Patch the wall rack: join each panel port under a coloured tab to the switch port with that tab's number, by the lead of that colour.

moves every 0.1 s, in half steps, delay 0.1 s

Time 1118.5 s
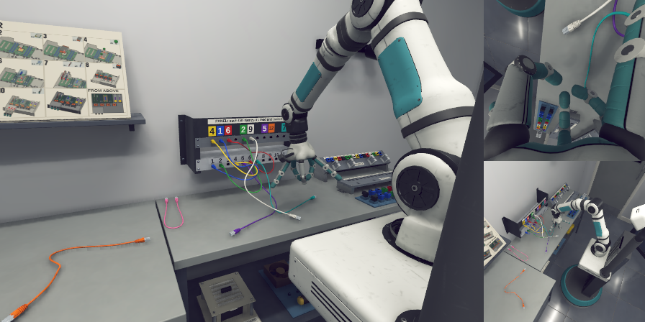C516 R559582464521598496521500598022t500481632i611464631m511516633r489516633l387463629e570461387

Rl517506513
Rl518506512
Ri502499498l519506510
Rl520506509
Rl520506507
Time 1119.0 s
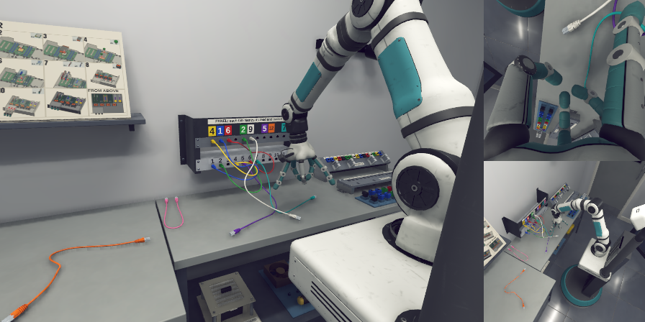C516 R559582464521598496521500598022t500481632i601467639m511516633r489516633l409471645e570461387

Rl521506506
Rl521507504
Rl521507503
Rl521507501
Rl521507500
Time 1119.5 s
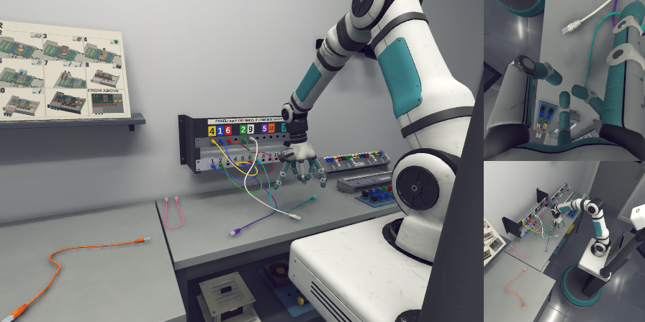C516 R559582464521598496521500598022t500481632i601467639m511516633r489516633l443481654e570461387

Ri507498495l521507498
Ri499500500l520507497
Ri494502504l520506495
Ri481506511l519506494
Ri481506510l519506492
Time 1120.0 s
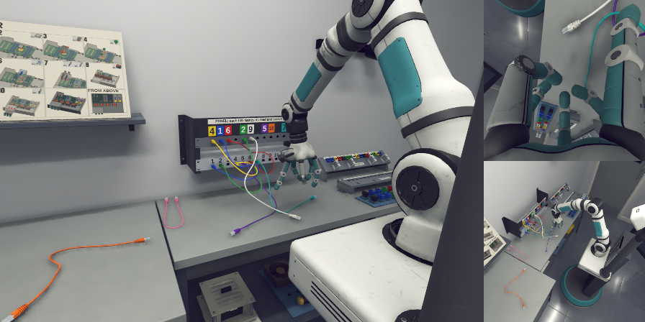C516 R559582464521598496521500598022t500481632i599468641m511516633r489516633l470490651e570461387

Ri480507509l518506491
Ri480507507l517506490
Ri479507505l516505489
Ri479507504l516505488
Ri479507502l515505487
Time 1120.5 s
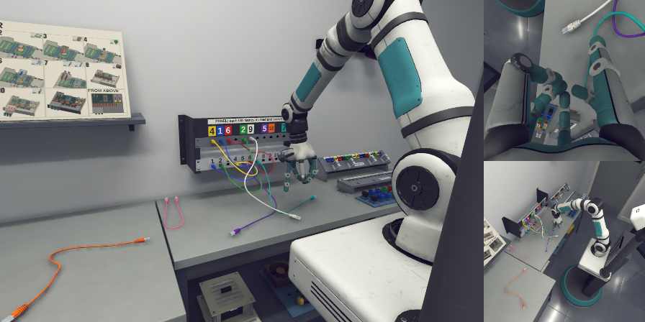C516 R559582464521598496521500598022t500481632i563480656m511516633r489516633l499500637e570461387

Ri479507501l514504486
Ri479507499l512504485
Ri479507498l510504485
R500502500500502500500i479507496l507503488
R489518502500506500500i479507495l504502490
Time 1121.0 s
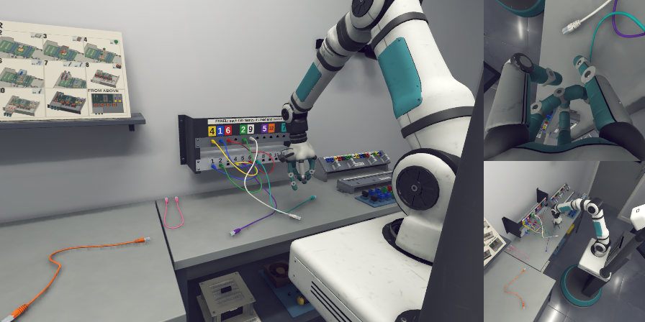C516 R559582464521598496521500598022t500481632i532490656m511516633r489516633l518506616e570461387

R478536507500510500500i480506493l502501492
R471544510500512500500i480506492l501500493
R469546511501512502500i481506490l501500493
R471544510501512502500i485505491l500500493
R475542510501512502500i490504493l500500493
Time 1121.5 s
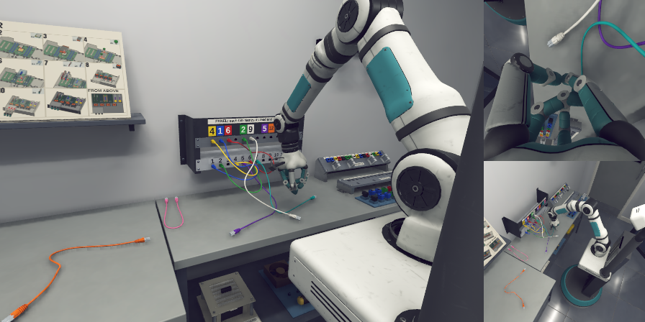C516 R552592466520598494531500595022t500481632i502499646m511516633r489516633l521507604e566466394

R485526506i493502494l499500494
R496508501500502500500i495502494l499500494
Ri495501495l499500495
Ri496501494
Ri496501494
